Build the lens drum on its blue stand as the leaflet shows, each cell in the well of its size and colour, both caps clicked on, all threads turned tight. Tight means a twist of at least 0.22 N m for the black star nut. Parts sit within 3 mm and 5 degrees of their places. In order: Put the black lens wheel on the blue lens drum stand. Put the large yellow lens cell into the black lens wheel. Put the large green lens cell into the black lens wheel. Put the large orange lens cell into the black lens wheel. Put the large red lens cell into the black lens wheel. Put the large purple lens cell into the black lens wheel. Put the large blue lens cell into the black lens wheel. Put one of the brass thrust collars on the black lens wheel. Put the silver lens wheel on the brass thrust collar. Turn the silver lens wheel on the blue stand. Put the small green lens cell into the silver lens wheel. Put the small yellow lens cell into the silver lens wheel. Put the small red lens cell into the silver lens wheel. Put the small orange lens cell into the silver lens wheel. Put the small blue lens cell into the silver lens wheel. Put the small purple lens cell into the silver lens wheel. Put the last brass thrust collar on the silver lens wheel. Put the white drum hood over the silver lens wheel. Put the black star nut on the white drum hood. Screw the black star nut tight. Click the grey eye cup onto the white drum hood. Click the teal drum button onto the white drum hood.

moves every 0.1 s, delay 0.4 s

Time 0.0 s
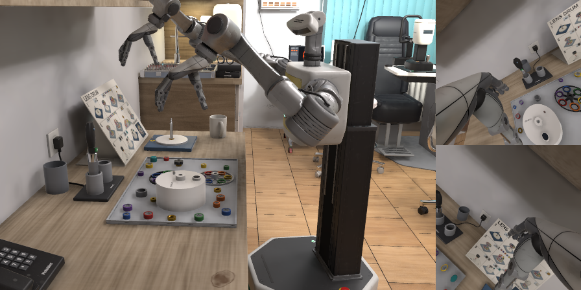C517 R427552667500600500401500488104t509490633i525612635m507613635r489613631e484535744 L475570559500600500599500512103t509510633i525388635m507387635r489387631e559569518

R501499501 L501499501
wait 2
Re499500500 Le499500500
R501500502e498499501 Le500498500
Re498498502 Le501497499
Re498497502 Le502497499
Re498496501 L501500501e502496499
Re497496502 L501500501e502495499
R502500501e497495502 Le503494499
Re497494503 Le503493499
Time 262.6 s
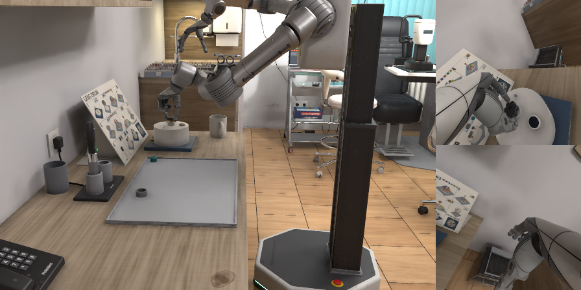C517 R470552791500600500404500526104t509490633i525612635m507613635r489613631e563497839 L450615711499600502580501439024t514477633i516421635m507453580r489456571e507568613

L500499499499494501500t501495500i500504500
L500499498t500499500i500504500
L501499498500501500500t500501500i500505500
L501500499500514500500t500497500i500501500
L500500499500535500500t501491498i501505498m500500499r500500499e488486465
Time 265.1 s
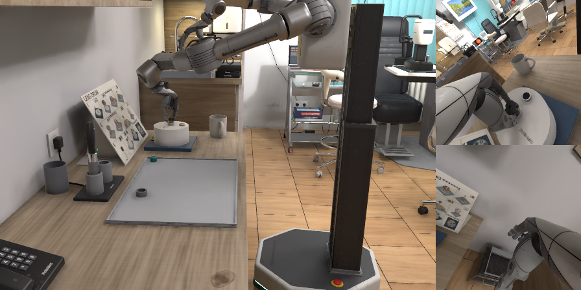C517 R470552791500600500404500526104t509490633i525612635m507613635r489613631e563497839 L450615711502600503448503415016t515472634i517426635m507453572r490456563e489542628

L500500498499464501500m500500506r500500506
L501500496500452501500i500499501
L503499497501451500500m499500502r500500502e513514460
L504499499502453500500e520531472
L504499501502452501500m500500501e526545484
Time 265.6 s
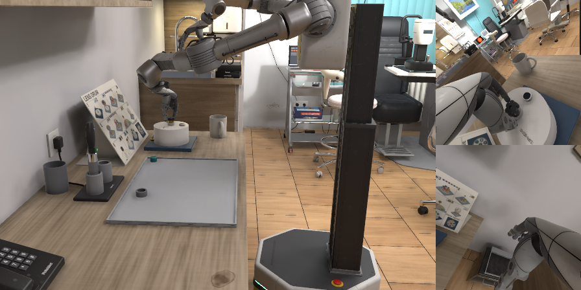C517 R469552791500600500404500526104t509490633i525612635m507613635r489613631e563497839 L449615712502600502454503411022t514476634i517422635m507453576r490456567e490542626

L503499501501450502500e530552497
L502500501501447502500
L501500500501443502500t500499500i499502500
L501500500500441502500t501496500i500505500
L501499500499441501500t501495500i500507500e521533553
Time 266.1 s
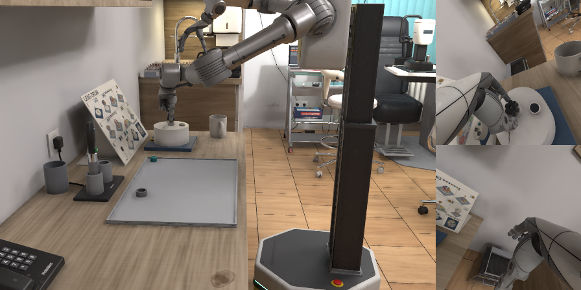C517 R470552791500600500404500526104t509490633i525612635m507613635r489613631e563497839 L450615711500600502536501407023t514477634i517421636m507453579r489456571e498552609

L501499500499454501500t500500499i500507500
L501499500499473502500t500501500i500507500
L501500498498488502500i500507499
L501500498499495501500t500498500i500505499
L501499499499499500500t500493499i501508498m500500499r500500499
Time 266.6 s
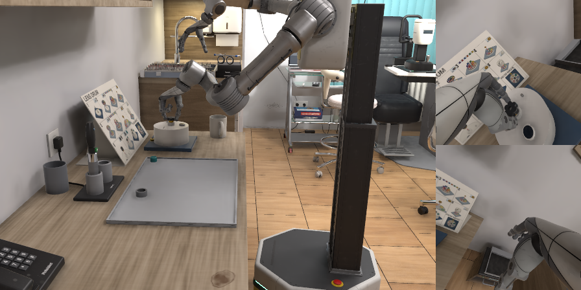C517 R470552791500600500404500526104t509490633i525612635m507613635r489613631e563497839 L450615711498600502595502470020t514475634i516424636m507453580r489456571e512576623

L501499498499502500500t501488498i502513496m500500496r500500497
L501499498500517500500t501488497i502514495
L501499498500538500500t500491498i501511496m500500496r500500497e487484461
L501499498500554500500t501490498i502512497m500500497r500500497
L501499498501560500500t500490498i502513497m500500497r500500497
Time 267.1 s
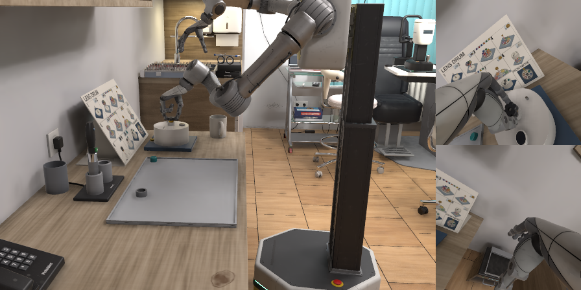C517 R469552791500600500404500526104t509490633i525612635m507613635r489613631e563497839 L450615711497600501600503505016t514475634i516430636m507453580r489456571e514578631

L501498498501559499500t500490498i502513496m500500497r500500497
L501498497501555499500t500490498m500500497r500499497
L500499497501552499500t500490498m500500497r500499497
L499498497501549499500t500490498m500500497r500499497
L498498496501547499500t500491498m500499498
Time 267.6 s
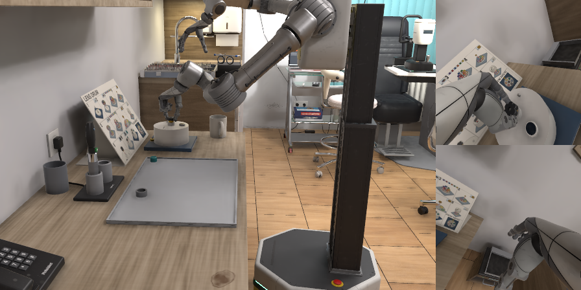C517 R470552791500600500404500526104t509490633i525612635m507613635r489613631e563497839 L450615711497600500581503442014t515473634i517431636m507453574r490456566e508569615

L497498497501548499500t500491498m500499498r499499499
L498498498500550499500t500491498m500498499r499498499
L499497499501543499500t500496499i501508498m500499500r500499500
L499497499501525499500t499500500i500501500m500501501r501501500
L499497499500509500500t500501500i500501500
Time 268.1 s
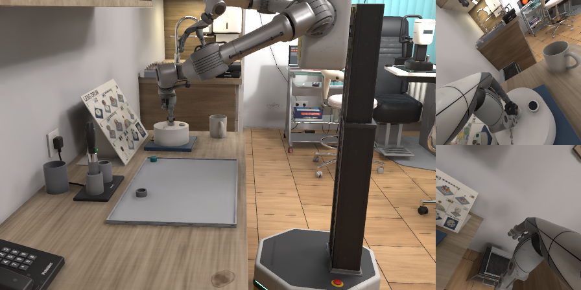C517 R470552791500600500404500526104t509490633i525612635m507613635r489613631e563497839 L450616712499600502511502401014t515472634i516430635m507453569r489455561e493543612

L499497498499502500500t500501500i500500499
L500498499t500501500i500501499
L500498499500500500500t500502500i500501500
Lt499505500i500498500
Li500494500m500501505r500501505
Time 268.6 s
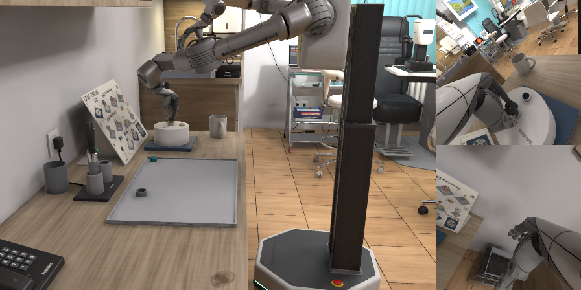C517 R469552791500600500404500526104t509490633i525612635m507613635r489613631e563497839 L450615711502600503448503414016t515472634i516427636m507453569r490455561e490542627

L501499499i500494499m500500507r500501506
L501499499500494500500i500497500m499500507r500501506
L501500499500475500500m499500506r500501506
L501500497500457500500i500501500
L502499496501451500500
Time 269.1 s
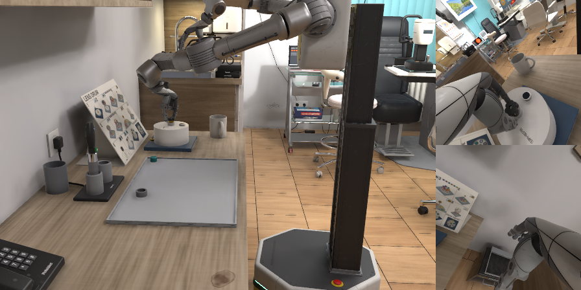C517 R470552791500600500404500526104t509490633i525612635m507613635r489613631e563497839 L449615711502600502448503415022t514477634i516424636m507453570r490455562e489541628

L504498498501453501500m500499501e514518466
L504499501501454501500m500499501e523538477
L503500501502451501500
L502500501502448501500r500500501
L502500500501444502500
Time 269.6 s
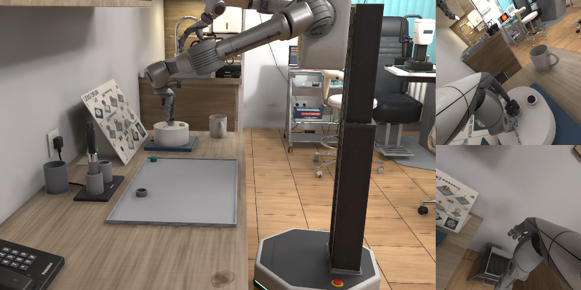C517 R470552791500600500404500526104t509490633i525612635m507613635r489613631e563497839 L449615711501600501495501400024t514478634i516421635m506454579r490457571e492541614

L501499500500441502500i500501500
L501499500499440502500t501496500i500504500e524540548
L501499500499444502500
L501499500499461502500i500504500
L501500499498480501500t500501500i500504500
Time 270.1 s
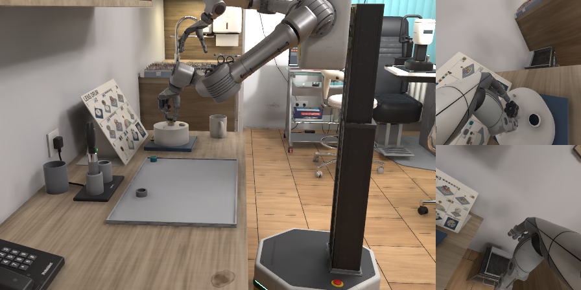C517 R470552791500600500404500526104t509490633i525612635m507613635r489613631e563497839 L450615711500600502574502433024t514478634i516421635m507453580r490457571e505565611

L501500498498492501500t500502500i500504500
Li500504500
L501499499500500500500i500504500
L500499499500506500500i500505500
L500499499500526500500t500497500i500503499r500500499e490488474
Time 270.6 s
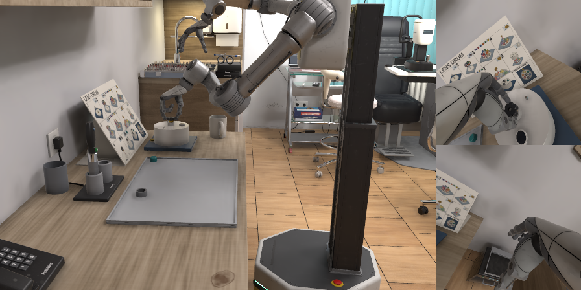C517 R470552791500600500404500526104t509490633i525612635m507613635r489613631e563497839 L450615711497600501600503505019t514475634i517425635m507453580r490457572e513578631

L501500499500546500500t501492499i501507498m500500498r500499497
L501499498500558500500t501488498i502511497m500500496r500500497
L501498498501560499500t501489498r500500497e473457456
L501498498502559499500t500489498i501512497m500500497r500500497
L501498498502557499500t500490498i501513496m500500497r500500497
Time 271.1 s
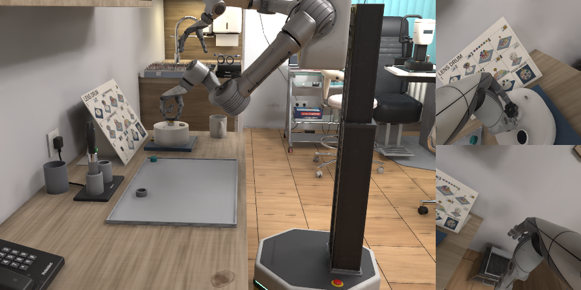C517 R470552791500600500404500526104t509490633i525612635m507613635r489613631e563497839 L450615711497600500600503501019t514476634i517429636m507453580r490457571e512577627

L500498498501552499500t500490498m500500497r500500497
L499498497501547499500t500490498m500500497r500500497e473452516
L498498497501546499500t500490498i502512497m500500497r500499497
L498497498500549499500t500490498m500500497r499499497
L499497499500550499500t500493498i502511497
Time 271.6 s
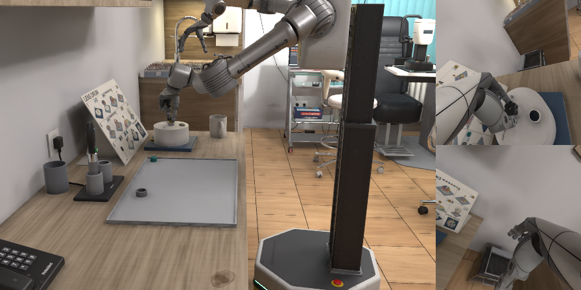C517 R470552791500600500404500526104t509490633i525612635m507613635r489613631e563497839 L450616711498600501545502411015t515473634i516430635m507453575r490456566e499554609

L501497500501537499500t500498500i501505499m500500501r500500501
L501497499501518499500t500501500i500501500r501501502
Lt500501500i499500500
Lt500501500
Li500500499
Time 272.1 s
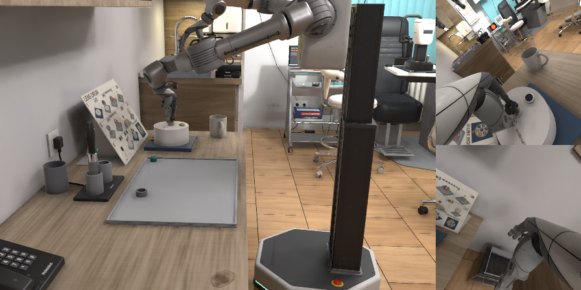C517 R470552791500600500404500526104t509490633i525612635m507613635r489613631e563497839 L450616711500600502470502404014t515471634i516428636m507453570r489456562e490541623

Lt500503500i501499499
Lt500504500i501497499
Lt500502500
Li500498500m500500501
L501499499500486500500t500501500i500498500m500500504r500500504
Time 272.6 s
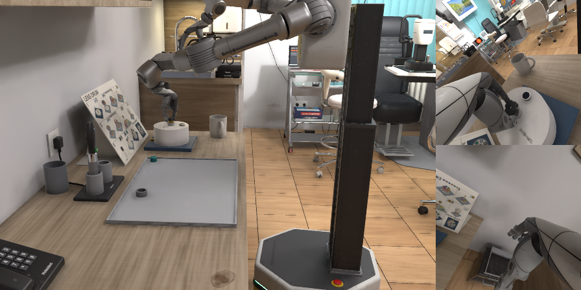C517 R470552791500600500404500526104t509490633i525612635m507613635r489613631e563497839 L450615711501600503448503414017t515473634i516426636m507453572r490456563e489541628

L500500498499465500500m500500506r499500506
L501500497500453500500m500500506r499500506
L503498497501453500500e510508461
L504498499502454500500m500500502r500500502e516525471
L504499500502454501500e523541481
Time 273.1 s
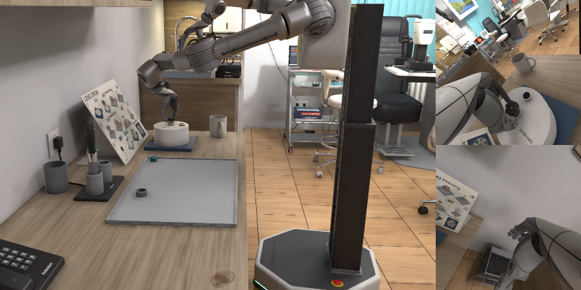C517 R470552791500600500404500526104t509490633i525612635m507613635r489613631e563497839 L449615711501600503449503414021t514476634i517423635m507453572r490456564e490541626

L503500501501452501500m500500501
L502500501501450501500
L501500500501448502500
L502499500500447502500
L501499500499447502500t500499501
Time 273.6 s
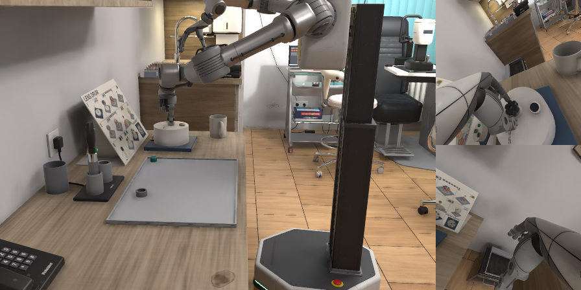C517 R470552791500600500404500526104t509490633i525612635m507613635r489613631e563497839 L449615711500600502533501406023t514477634i517421635m507453579r489457571e496549608

L501499500499448502500t501496501i500503501e517526550
L501500499499454501500
L501499499499469501500t501494500i500504500
L501500499499485501500t500500499i499506500
L501499499499494501500i500506500
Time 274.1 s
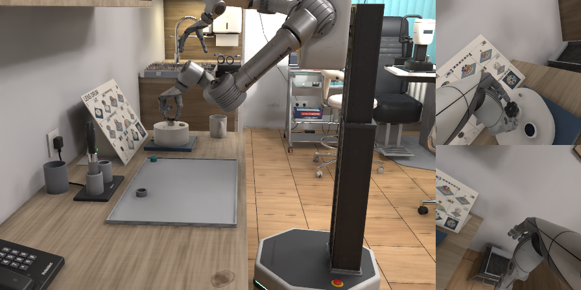C517 R470552791500600500404500526104t509490633i525612635m507613635r489613631e563497839 L450615711498600502595502468023t514477634i517421635m507453580r489457571e510573620

L501499498499497501500i500505500
L501499499499500500500i501507500
L501499499499509500500t500496500i500505499
L501499499500527500500t500494499i500507497m500500497r500500497e490490472
L501499499500542500500t501493499i501507497
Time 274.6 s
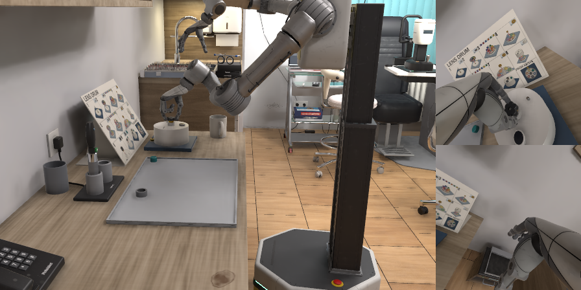C517 R470552791500600500404500526104t509490633i525612635m507613635r489613631e563497839 L450615711497600500599503515018t514474634i516428636m507453580r489457571e514578634

L501499498501550500500t500493499i501509498m500500496r500500497
L501498498501553499500t500492499i501510498m500500497r500500497e480468456
L501498498501553499500t500491498i502511497m500500497r500500497
L500498498501552499500t500491498i502513496m500500497r500500497
L500499498502551499500t500490498i502514496m500500497r500499497
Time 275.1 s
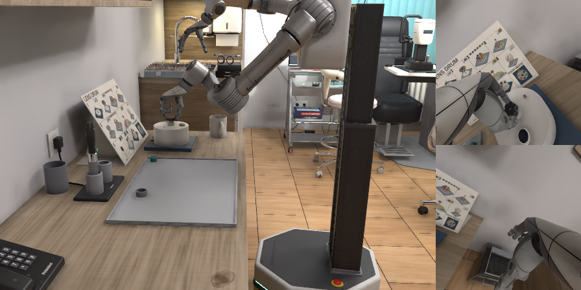C517 R470552791500600500404500526104t509490633i525612635m507613635r489613631e563497839 L450615711497600499600503492015t515473634i516430635m507453578r489457569e511575624

L499498497502549499500t500490497i502513496m500500497r500499497
L498498496501546499500t500489498m500500497r500499497
L497498497500544499500t500490498m500500497r500499498
L498498498500545499500t500491498m500500497
L498497499500549499500t500492498i502513497r500499499
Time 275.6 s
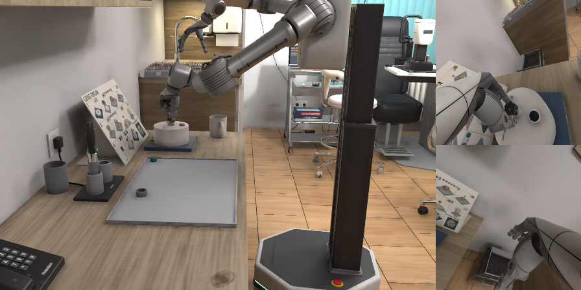C517 R470552791500600500404500526104t509490633i525612635m507613635r489613631e563497839 L450616712498600501554502416014t515472634i516431635m507452573r489456565e499554609

L499497499501540499500t500496499i501506499m500499500
L499497499501522499500t500501500i500501500m500500502r500501500
Li499500500r500501501
Lt500501500i500500499
Lt500501500i500501499
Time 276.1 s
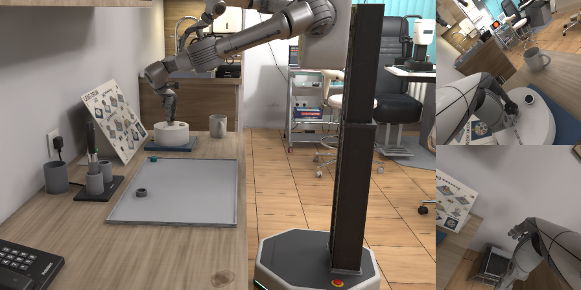C517 R470552791500600500404500526104t509490633i525612635m507613635r489613631e563497839 L450616711501600502466502406014t515471634i517429636m507452568r489455561e490540622

Lt500502500i500500499
Lt499505500i500496500m500500501r500500501
Li499495500m500501505r500501505
Li500495500m500500506r500501506
L502499499500491500500i500498500m499500506r500501506
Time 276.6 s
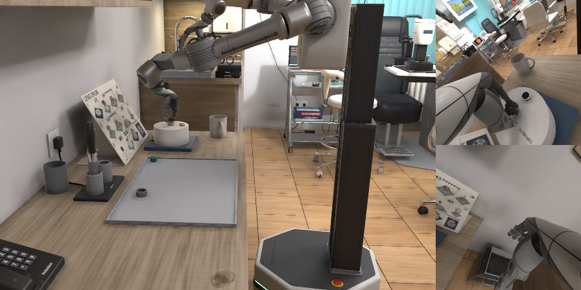C517 R470552791500600500404500526104t509490633i525612635m507613635r489613631e563497839 L450615711502600503448503415016t515472634i517426636m507452570r489455561e489540628

L501499498500472501500m499500505r500500505
L500500497500456501500i500501500
L502500496501453500500m500500502r500500502
L504499498502456500500e512515469
L505499500501457500500e520536478
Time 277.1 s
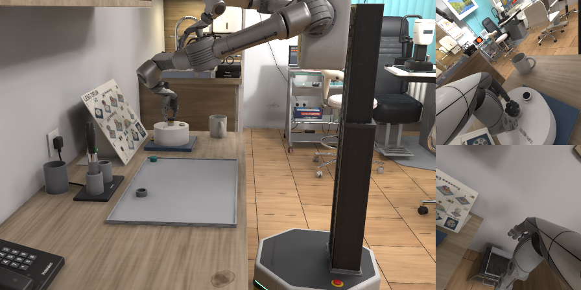C517 R469552791500600500404500526104t509490633i525612635m507613635r489613631e563497839 L450615712502600502452503412024t514477634i516420635m507453576r489456568e489540627

L504500501501453501500
L502500500501449501500
L502500500501445502500
L501500500500442502500i500502500
L501500500500440502500t501497501i500505500e524542546
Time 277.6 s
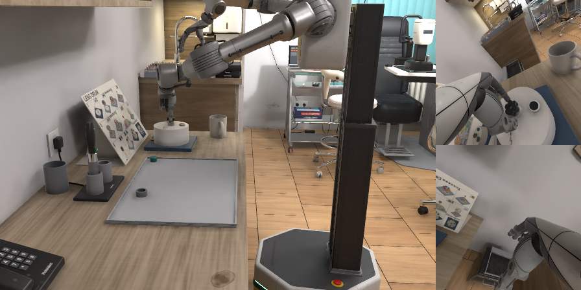C517 R470552791500600500404500526104t509490633i525612635m507613635r489613631e563497839 L450615711500600501526501404024t514477634i517421636m507453580r489457571e495546609

L501500500499444502500
L501500499499462502500t501496501i500505500
L502500499499480501500t500500499i499505500
L501500497499492501500t500501500i500505500
L501499498499496500500i500506500
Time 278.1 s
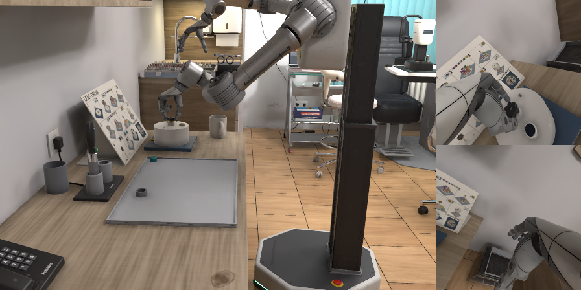C517 R470552791500600500404500526104t509490633i525612635m507613635r489613631e563497839 L450615711499600502591502458023t514477634i517422636m507453580r489457571e509571619

L501499499499500500500t500499500i500502499
L501499499499503500500t501492499i501508498m500500499r500500499
L501500499499504500500t501483496i502516495m500500497r500500497
L501499499500507500500t502479494i503522492
L501499499501524500500t501487497i502514496m500500497r500500497e491489475
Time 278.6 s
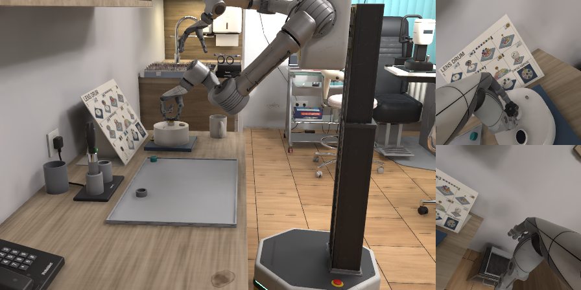C517 R469552791500600500404500526104t509490633i525612635m507613635r489613631e563497839 L450615711497600501600503505018t514476634i517429636m507453580r489457571e512577630

L501499498501543500500t500491498i502510497m500500497r500500497
L501499498500555500500t500489497i502513496m500500497r500500497
L501499498501558500500t500486496i502516495m500500497r500500497e475456460
L500498498501557499500t501484496i503519494m500500497r500499497
L500498497501554499500t501480494i504522492m500500497r500499497
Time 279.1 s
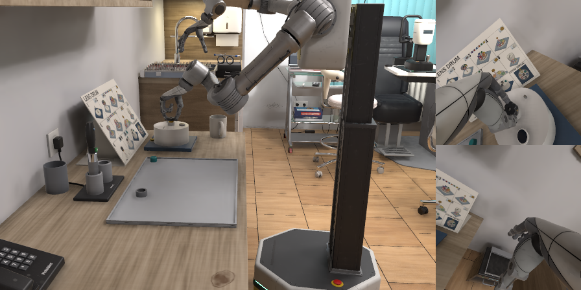C517 R470552791500600500404500526104t509490633i525612635m507613635r489613631e563497839 L450616711497600500599503489013t515472634i516431635m507453577r489456568e511575625

L499497497502538499500t501478494i504524491m500500497r500499497
L499497498502518499500t501478494i504525491m500500497r500499498
Lt501478493i504524491m500499497
Lt501477493r500498499
L500498498t501477493m500499499
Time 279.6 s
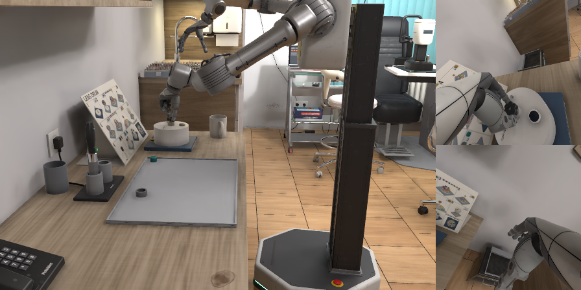C517 R470552791500600500404500526104t509490633i525612635m507613635r489613631e563497839 L450616712498600501554502416013t515472634i516431635m507453572r489456563e498552608

L500498498500511500500t501478493
L500498498500523501500t501478493
L500498499500522500500t501478494
L501497500500512500500t501479494
Lt501478494i505526491
